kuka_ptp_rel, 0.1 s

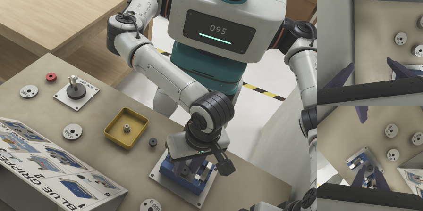R joints 101 -3 -90 56 -80 96 -156, 519 42 97, -1 0 -100, 58 -82 -1, 33. L joints 85 15 -46 42 53 -113 17, 626 241 99, 0 0 -100, 0 -100 0, 128. Torso joints 240. Camera 811 6 702, -60 -13 -79, -34 93 10

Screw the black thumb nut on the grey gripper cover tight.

R: PTP_REL {A1 -0.01, A2 0.02, A3 0.01, A4 0.00, A5 0.01, A6 0.00, A7 -0.19}
R: GRIP(27.5)
